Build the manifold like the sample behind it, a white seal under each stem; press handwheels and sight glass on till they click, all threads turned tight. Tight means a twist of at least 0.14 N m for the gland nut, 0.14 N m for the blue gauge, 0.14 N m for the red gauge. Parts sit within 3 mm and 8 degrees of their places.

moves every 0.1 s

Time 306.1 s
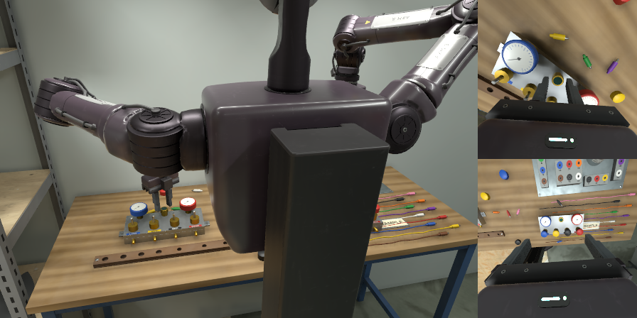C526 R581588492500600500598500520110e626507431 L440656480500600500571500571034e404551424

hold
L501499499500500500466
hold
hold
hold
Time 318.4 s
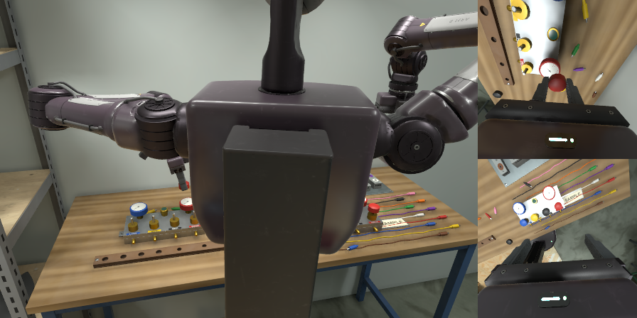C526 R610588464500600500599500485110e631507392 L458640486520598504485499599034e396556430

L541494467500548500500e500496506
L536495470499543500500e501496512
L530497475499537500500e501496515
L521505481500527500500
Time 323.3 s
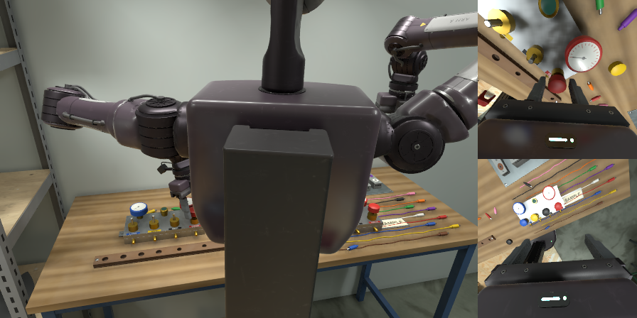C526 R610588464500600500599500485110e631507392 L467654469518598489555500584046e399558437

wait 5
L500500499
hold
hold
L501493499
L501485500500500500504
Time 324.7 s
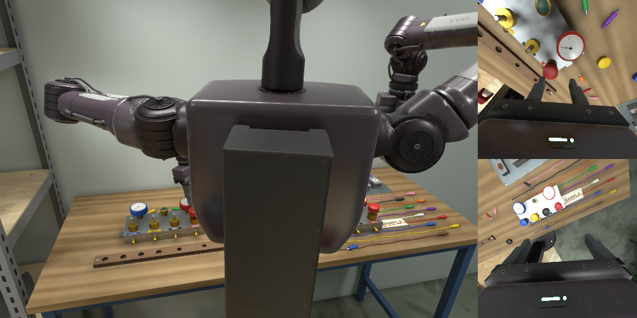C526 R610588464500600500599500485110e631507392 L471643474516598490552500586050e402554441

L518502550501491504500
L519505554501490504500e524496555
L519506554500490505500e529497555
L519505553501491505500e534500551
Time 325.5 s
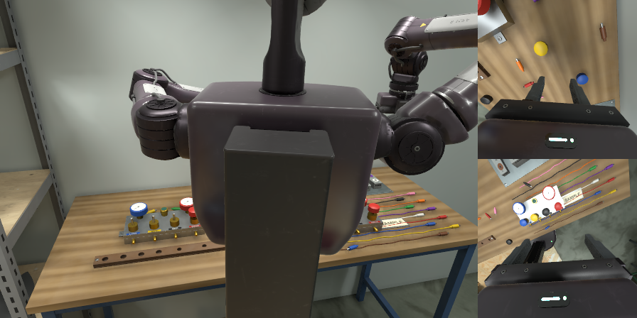C526 R610588464500600500599500485110e631507391 L503648513505600498525501597050e443554472

L516508547500492504500e556509533
L513511538500493504500e555512526
L507518524
L502525509501498501500
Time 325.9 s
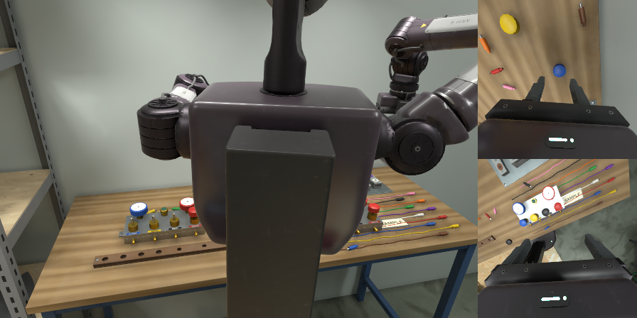C526 R611588464500600500599500485110e631507391 L515654527500600499515501599050e468559475

L498521501
L497513499
L498506499
hold
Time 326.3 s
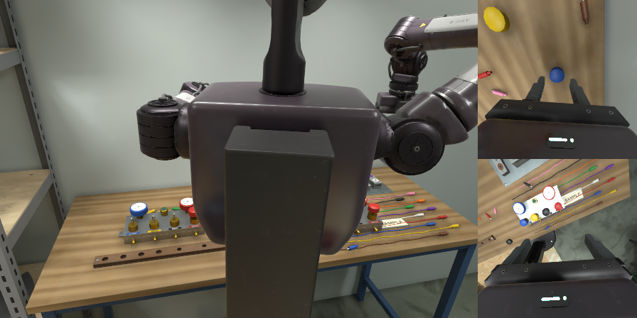C526 R610588464500600500599500486110e631507391 L514661528500600500514500599050e470563475

hold
hold
hold
hold
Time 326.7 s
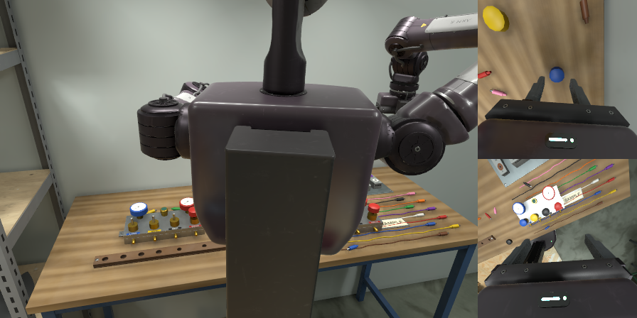C526 R610588464500600500599500485110e631507391 L515661528500600500514500599050e470563475

L498499497
L498499497
hold
hold
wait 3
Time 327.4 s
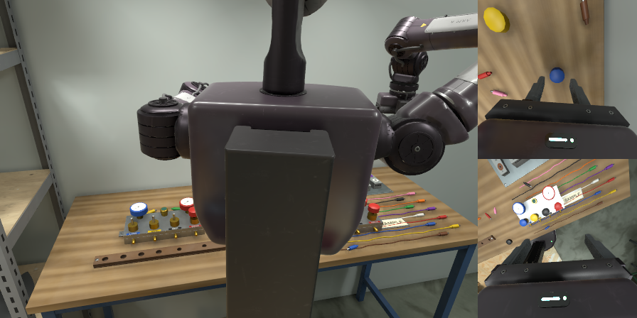C526 R610588464500600500599500485110e631507391 L514661528500600500514500599050e470563475

L499504498500497500500
L499509498500494500500
L499516498501494500500
L499519498501494500500
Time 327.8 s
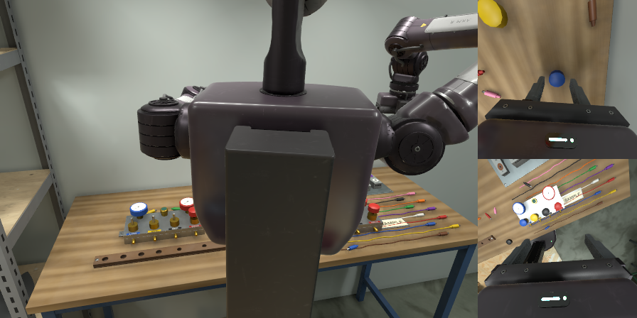C526 R610588464500600500599500485110e631507391 L514666528500600501506499600050e470566475

L499516498
L500510498500499500500
L500505498
L499501498
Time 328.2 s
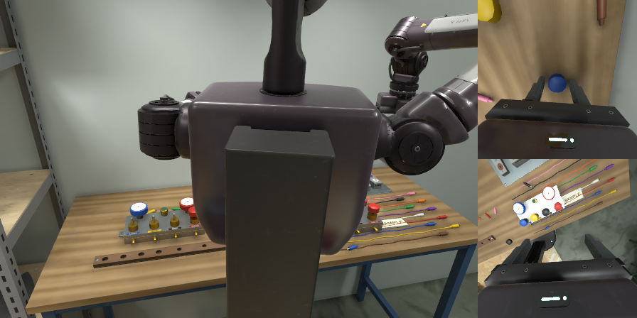C526 R610588464500600500599500485110e631507391 L514670528500600500504500600050e472570474

hold
L499498498500500500473
hold
hold
hold
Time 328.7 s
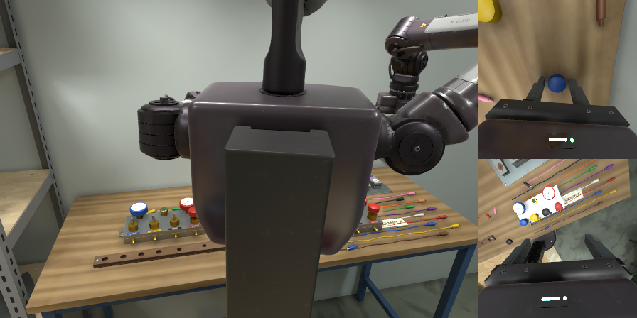C526 R610588464500600500599500485110e631507391 L514670528500600500504500600042e472570474

hold
hold
hold
hold
L499492498
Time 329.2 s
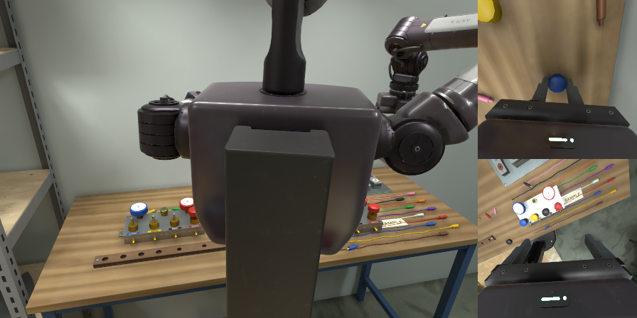C526 R610588464500600500599500485110e631507391 L514670528500600500504500600034e472570474

L499482498
L499467498
L499457497
L499456497
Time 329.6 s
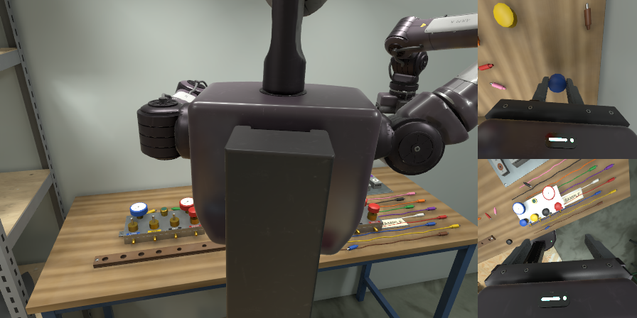C526 R610588464500600500599500485110e631507391 L514655528500600501504499600034e468562475

L499461497e498475500
L500472498e502479501
L500483499e505488501
L500493498e504496501
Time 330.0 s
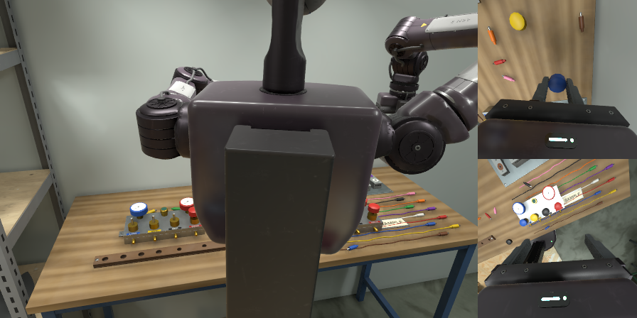C526 R610588464500600500599500485110e631507391 L514644528500600500504500600034e466553475

Le503498501
hold
hold
B500500501
B499499509
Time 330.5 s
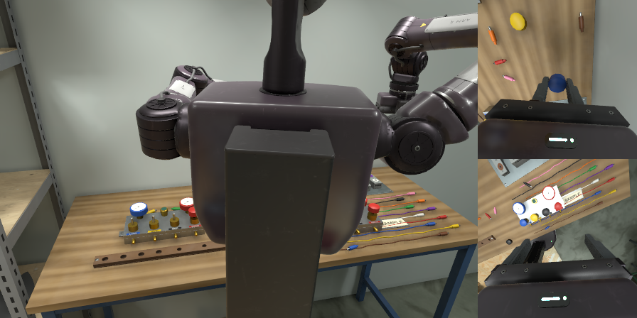C526 R610588464500600500599500486110e631507391 L514644528500600500504500600034e466552475

B497496525
B496493542
B495491554
B494490561
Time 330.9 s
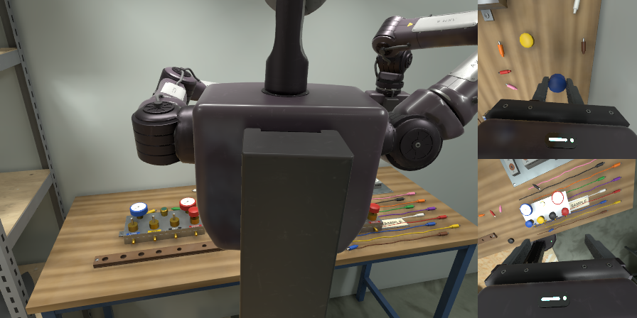C526 R602588472500600500600500497110e631507402 L499644525500600500492500600034e457552467

B494490564
B495490561
B495491552
B496494539
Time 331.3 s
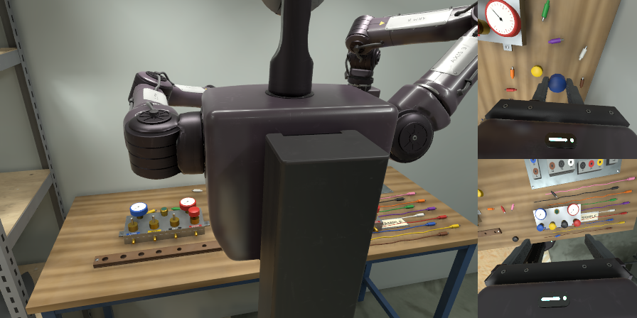C526 R586588483500600500599500515110e628507420 L475644516500600500474500597034e445552451

B498497523
hold
hold
hold
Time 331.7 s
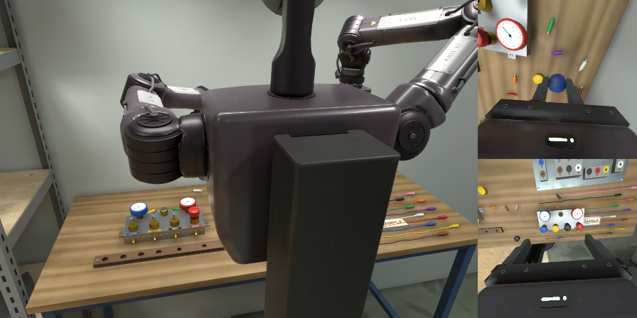C526 R583588485500600500598500519110e627507424 L471644513500600500470500596034e443552447

hold
hold
L494498493500498500500
L488498486500496500500
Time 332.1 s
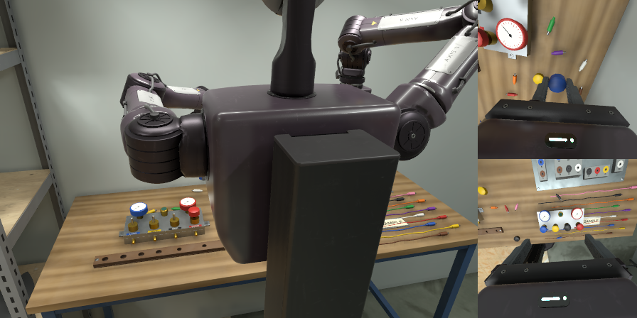C526 R583588485500600500598500519110e627507423 L470644512499600500469500595034e442552447

L478497476500492500500
L469495467500488499500e460489479
L462494459500485499500e454487471
L459494454500483500500e454494466
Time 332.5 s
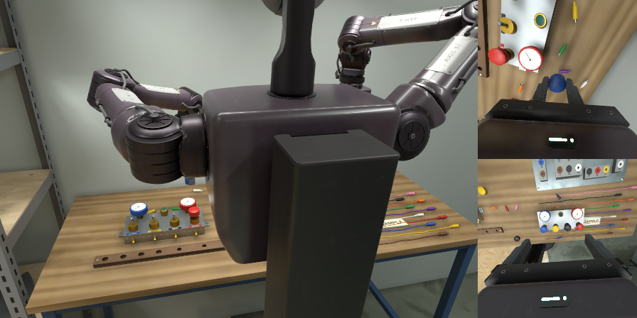C526 R583588485500600500598500519110e627507424 L457642499500600500454499589034e424548437

L458494454500483500500e457497462
L458493455499483500500e463492460
L458494454499483499500e467493457
L459494455499484500500e470499455
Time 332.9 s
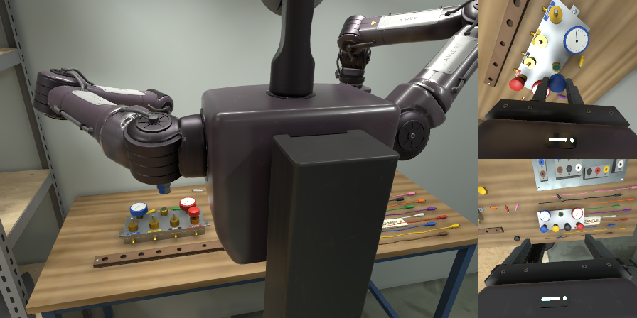C526 R583588485500600500598500519110e627507424 L439640479500600501432500573034e405545418

L461495457500484500500e474503453
L465496462500486500500
L474505471499490500500
L483513481499493500500
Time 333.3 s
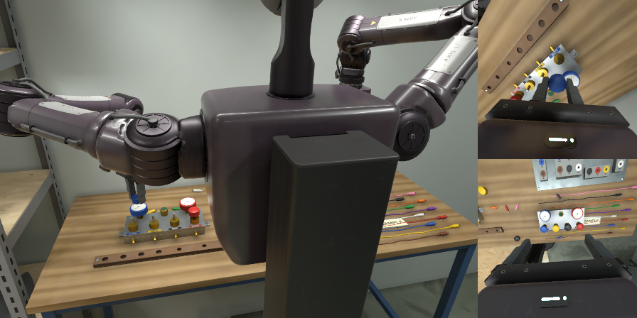C526 R582588485500600500598500519110e627507424 L424639463501600500418500558034e396548399

L492516491
L499512497500499501500
L501506499
hold
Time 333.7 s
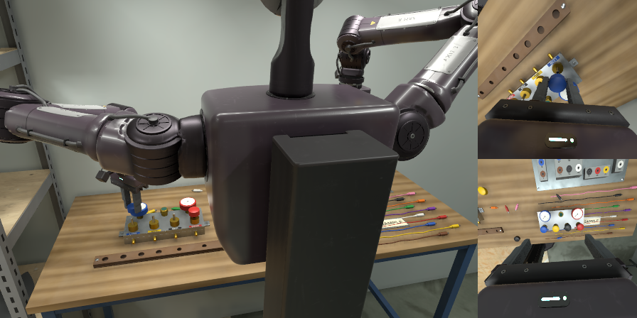C526 R582588485500600500598500519110e627507424 L421645461500600500416500555034e395550397

hold
hold
hold
hold
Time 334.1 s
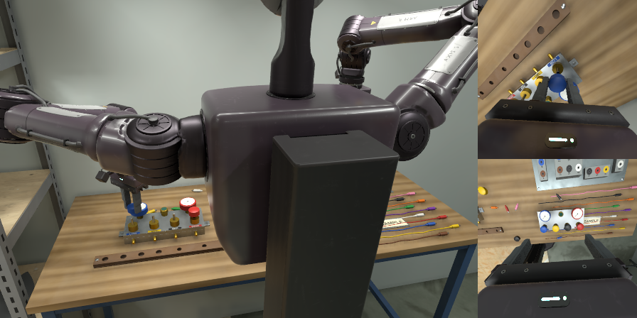C526 R582588485500600500598500519110e627507424 L421645461500600500416500555034e395550397

L501500501
L502500501
L502499500
hold
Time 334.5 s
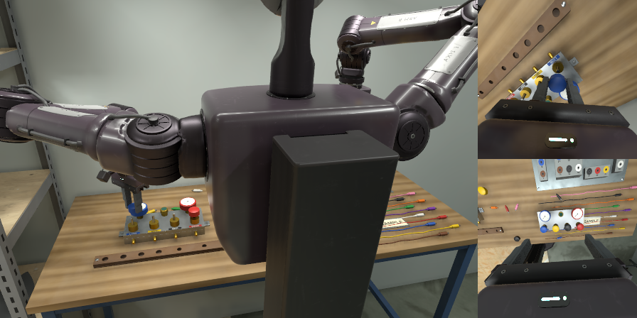C526 R582588485500600500598500519110e627507424 L422645462500600500416500555034e395550398

hold
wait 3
L499502497
L498506495
L496510493
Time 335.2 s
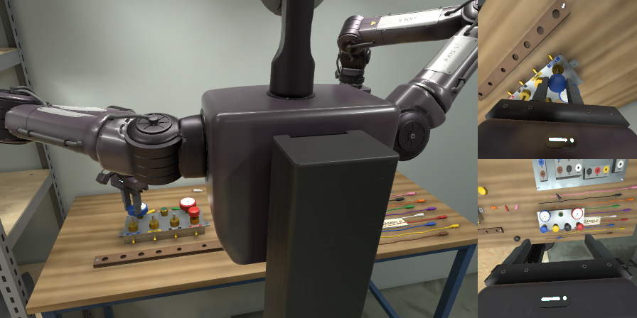C526 R582588485500600500598500519110e627507424 L421647460500600500416500555034e395551397

L496512492
L497510494
L499506497
L500503499
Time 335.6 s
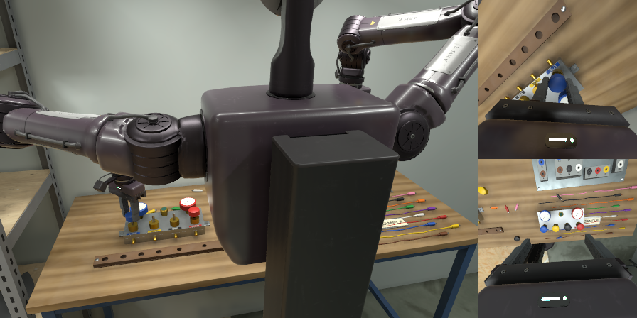C526 R582588485500600500598500519110e627507424 L420651459500600500416500555034e394552396

hold
hold
hold
L501503499
L501507499
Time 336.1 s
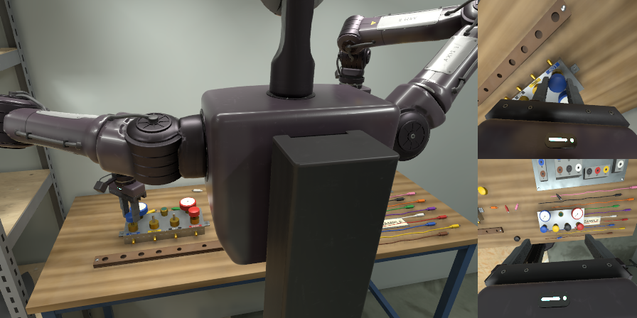C526 R582588485500600500598500519110e627507424 L420652459500600500416500555034e394553396

L500510499
L500511499
L500515499
L500518499500500499500
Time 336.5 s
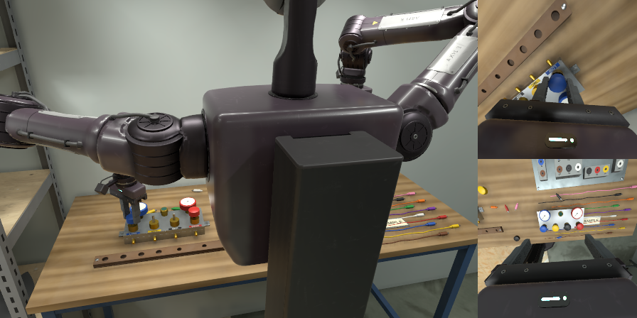C526 R583588484500600500598500519110e627507424 L420653459499600501416499555035e395553397

L500518499
hold
hold
hold
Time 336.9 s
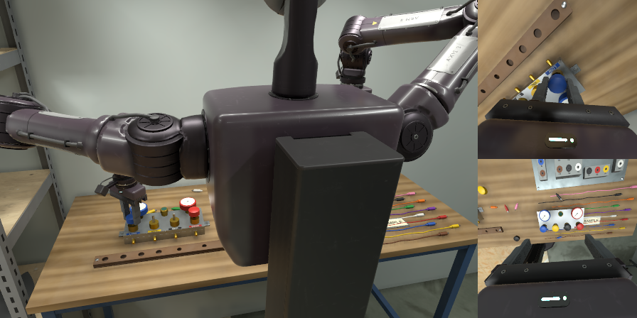C526 R583588484500600500598500519110e626507424 L420654459500600501416500555035e395553397

hold
L499509498
L499505498
L500500498
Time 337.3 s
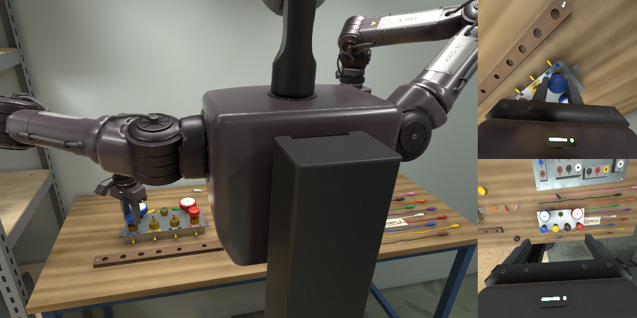C526 R583588485500600500598500519110e626507424 L420654459500600500416500555034e395554397

L500496498
L500495498
hold
hold
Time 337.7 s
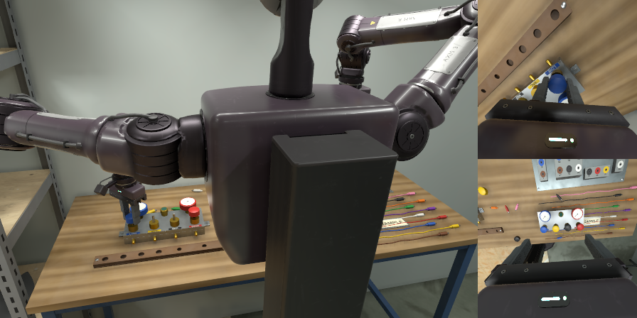C526 R582588485500600500598500519110e627507424 L420654459500600501416500555034e394554396

hold
L501498498
L501500498499500500512
hold
hold
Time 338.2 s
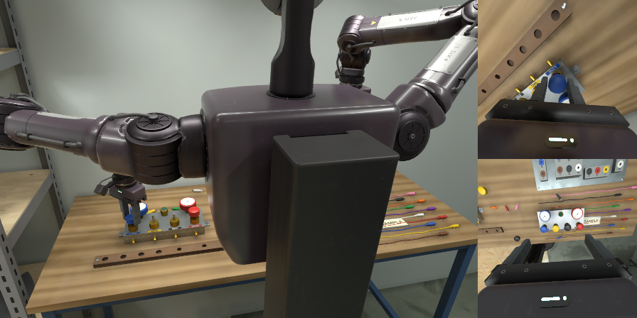C526 R582588485500600500598500519110e627507424 L420654459501600500416500555045e394554396

L500500499
hold
hold
hold
L501493499
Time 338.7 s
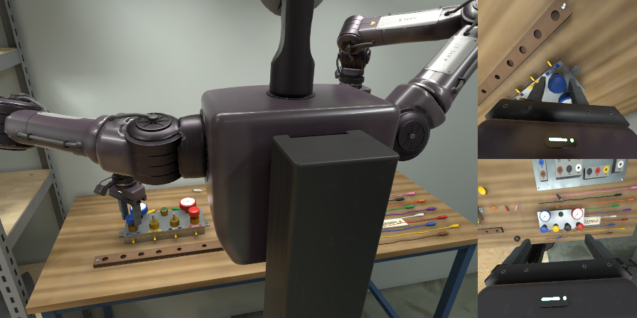C526 R582588485500600500598500519110e627507424 L420654459501600500416500555046e394554396

L502485499500500500504
L506475498500501500500
L513471496500503500500
L528480493500506500500
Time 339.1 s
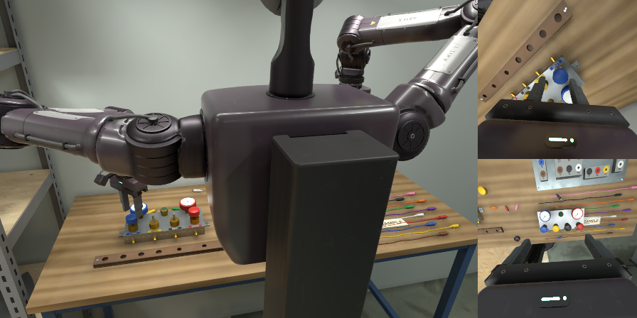C526 R582588485500600500598500519110e627507424 L423645458501600500418500557050e394551394

L543493490500509500500e504494514
L552501489500512500500e508494524
L556504489500513500500e512496532
L557506488500512500500e514498535
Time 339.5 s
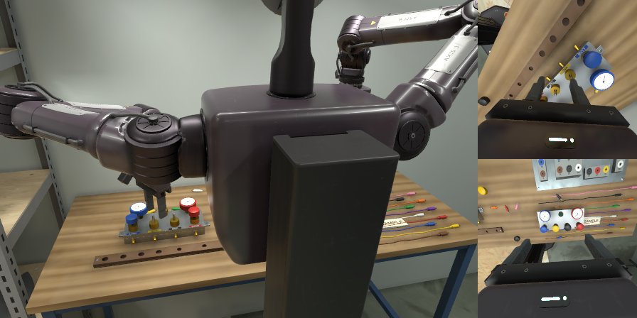C526 R582588485500600500598500519110e627507424 L444644454500600500428500570050e397549403

L557505488500512500500
L557505487500513500500
L557505487500513500500
L557505487500512499500e534501544
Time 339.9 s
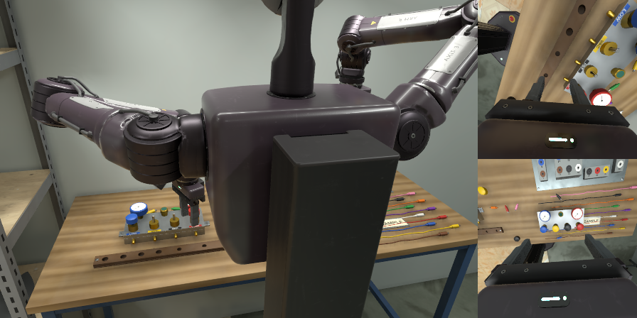C526 R583588485500600500598500519110e627507424 L469646449499600500443500582050e407550422

L557505488500513499500
L556505488500513500500
L556505488500512500500
L556505487500512499500e553507532
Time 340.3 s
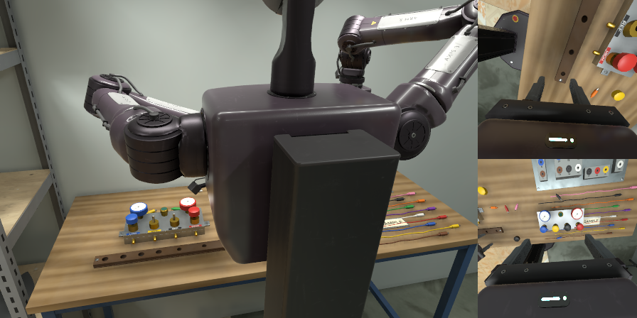C526 R583588485500600500598500519110e627507424 L495649444499600500460500592050e428552440

L555505487501513499500
L551506488501512499500
L544508490500510499500e550497514
L528516493500506500500e538496509
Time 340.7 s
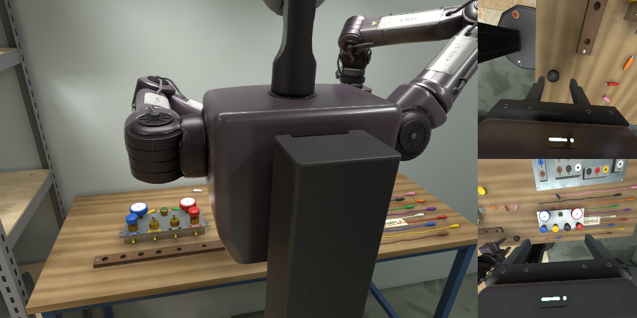C526 R583588485500600500598500519110e627507424 L518652439500600500477500597050e451553450

Re498499503 L513522496500503500500
L504520498
L499513499
L499505499
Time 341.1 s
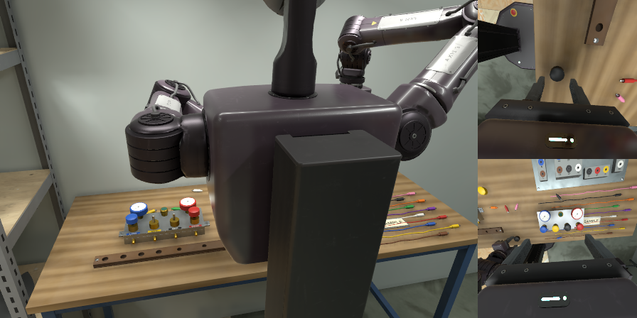C526 R583588485500600500598500519110e626507424 L521660438500600500479500598050e457558451

hold
hold
hold
hold
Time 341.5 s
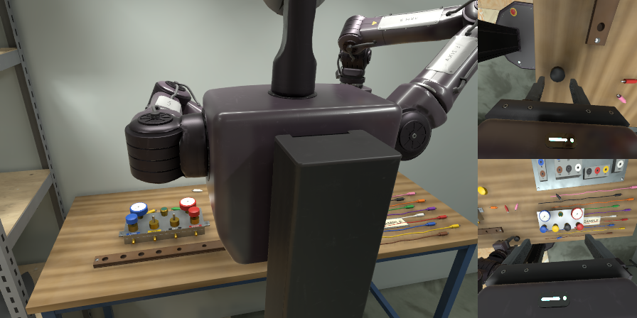C526 R583588485500600500598500519110e627507424 L522661438500600500479500598050e457558451

hold
L498499499
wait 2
L499500499
hold
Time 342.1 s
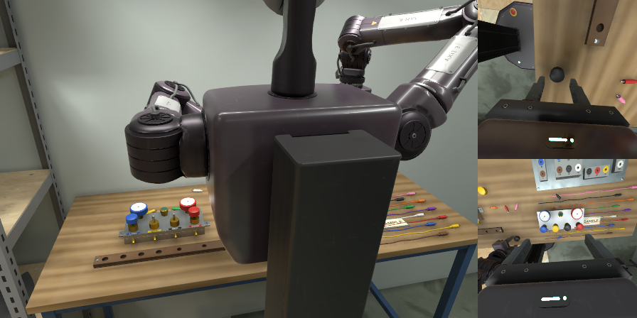C526 R583588485500600500598500519110e627507424 L521661438500600500479500598050e457558451

hold
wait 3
L499503498500506500500
L499508498500511500500
L499515499501514500500e506501502
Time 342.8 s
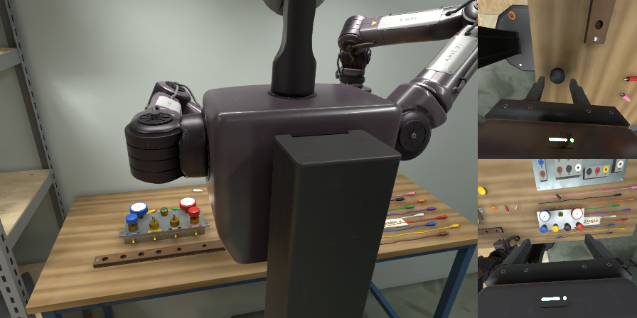C526 R583588485500600500598500519110e627507424 L521662438500600500487500599050e457558451

L499519499501514500500
L499517499500509500500
L499512499
L499506499
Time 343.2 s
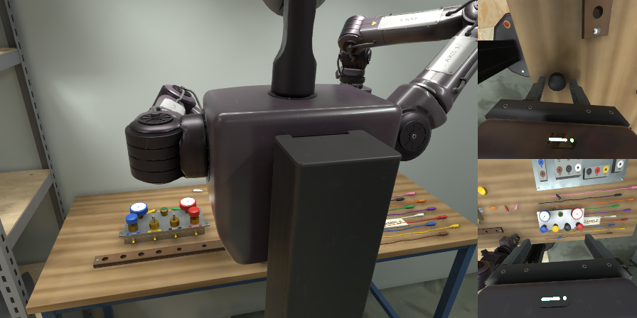C526 R583588485500600500598500519110e627507424 L521670438500600500501500600050e460561451

hold
hold
L499499499500500500473
hold
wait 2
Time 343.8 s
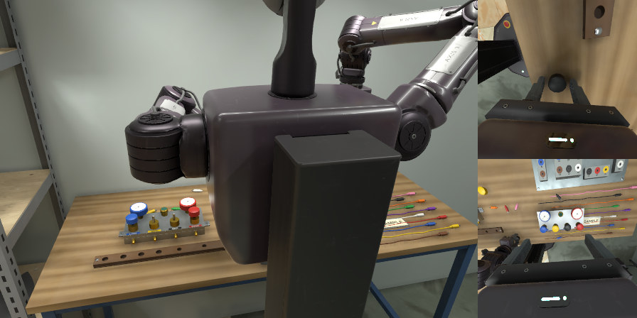C526 R583588485500600500598500519110e627507424 L521670438500600500501500600048e460561451

hold
hold
hold
hold
L500492498
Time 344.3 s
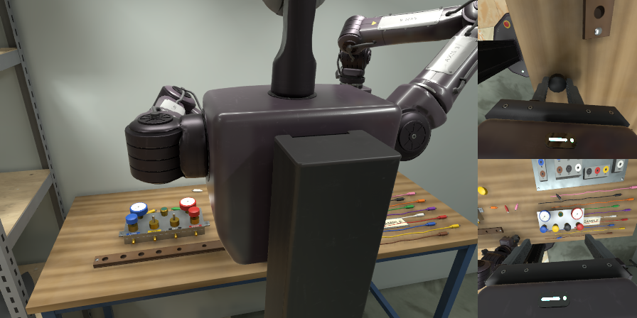C526 R583588485500600500598500519110e627507424 L521670438500600500501500600034e460561451

L500483498
L499471499
L498461500
L491456502e483470496
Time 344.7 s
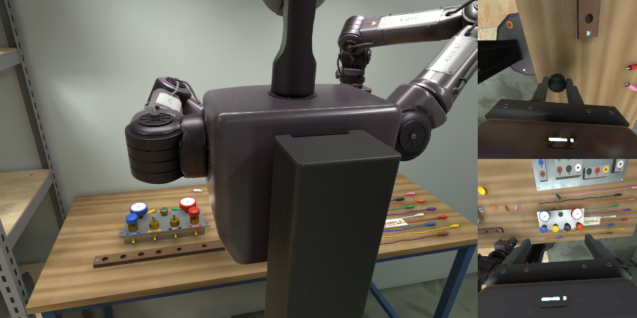C526 R583588485500600500598500519110e627507424 L521658438500600500501500600034e457554451

L482457505e474469493
L467468512500501500500e463474487
L453481518
L446489520500501500500
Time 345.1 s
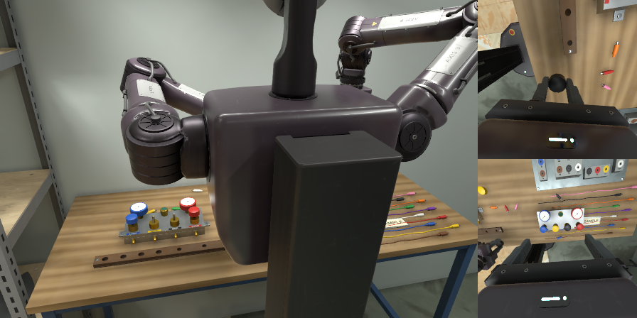C526 R583588485500600500598500519110e626507424 L507644444500600500502500600034e440543445

L444492521
L445494521500501500500
L445494521e461491469
L445493521500501501500e466491469
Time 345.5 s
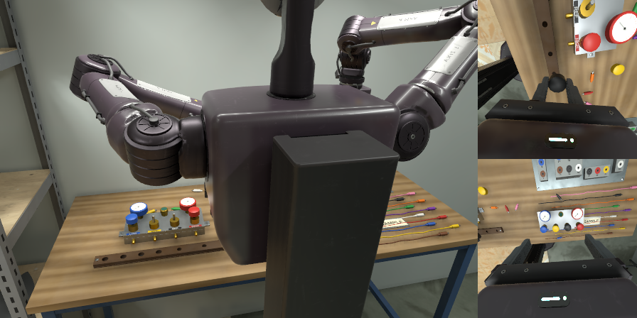C526 R583588485500600500598500519110e627507424 L482641453501600500503500600034e419539432

L446492521
L449494520500501501500
L454496518
L466505513501501500500
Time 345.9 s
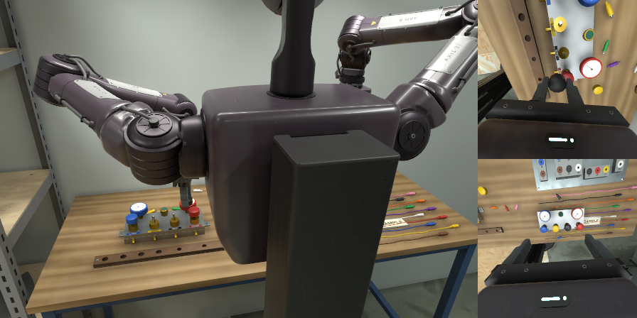C526 R583588485500600500598500519110e627507424 L460638463500600500505500600034e408538420

L478514508
L490515503
L498511500
L500506499
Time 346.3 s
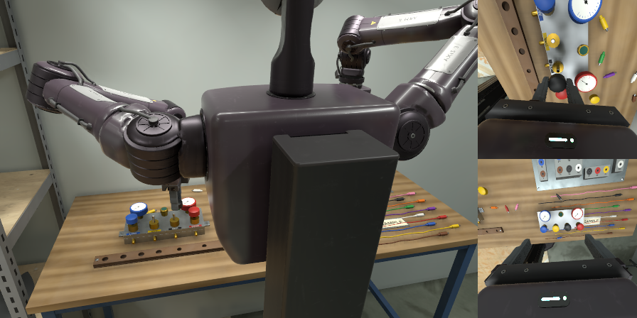C526 R582588485500600500598500519110e627507424 L454644465501600500505500600034e407541418

hold
hold
hold
hold
L501499499
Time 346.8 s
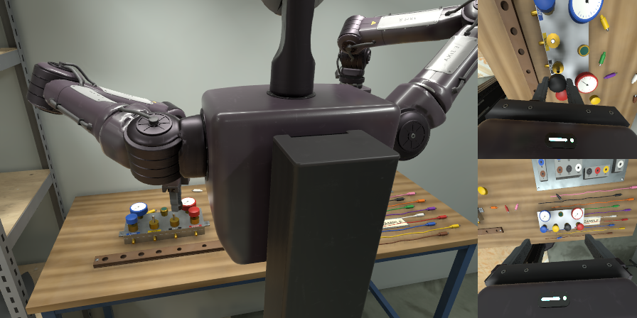C526 R583588485500600500598500519110e627507424 L454645465500600501505499600034e407542418

L502499499
hold
hold
L500499499
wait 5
L497503499
